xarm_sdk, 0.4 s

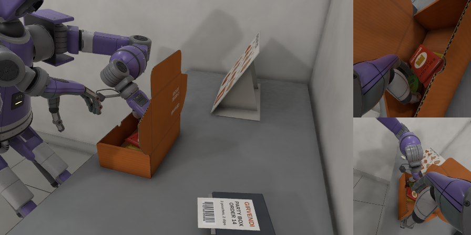R 399 -112 1012, 6 16 -98, 33 93 17, 80, tips 15 -1 124, 21 94 125, 4 94 125, -13 94 122. L 512 92 882, 13 31 -94, -92 38 0, 38, tips 15 -19 124, 21 -71 125, 4 -73 125, -13 -66 122. Base. Camera 858 -585 1336, -31 82 -47, 93 36 0
right.set_servo_cartesian([398.6, -112.5, 1012.1, 170.0, 0.1, 160.1])
right.set_gripper_position(712)
right.move_thumb(14.9, -1.0, 124.4)
right.move_index(21.2, 94.3, 125.3)
right.move_middle(4.3, 94.4, 125.3)
right.move_ring(-13.1, 94.5, 121.8)
left.set_servo_cartesian([511.5, 92.1, 882.3, -179.9, 20.0, -112.6])
left.set_gripper_position(338)
left.move_thumb(15.4, -18.9, 124.1)
left.move_index(21.2, -71.1, 125.4)
left.move_middle(4.1, -73.0, 125.4)
left.move_ring(-13.0, -66.1, 121.6)
base.move(0.0, 0.0, 0.0)

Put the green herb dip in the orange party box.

right.set_servo_cartesian([398.6, -112.4, 1012.4, 170.0, 0.1, 160.1])
right.set_gripper_position(714)
right.move_thumb(14.9, -0.9, 124.4)
right.move_index(21.2, 94.9, 125.5)
right.move_ring(-13.1, 94.7, 121.8)
left.set_servo_cartesian([511.6, 92.4, 872.7, -179.8, 19.9, -112.6])
left.set_gripper_position(207)
left.move_thumb(15.4, -36.9, 120.1)
left.move_index(20.6, -57.1, 122.2)
left.move_middle(4.3, -65.9, 123.5)
left.move_ring(-13.0, -66.2, 121.6)
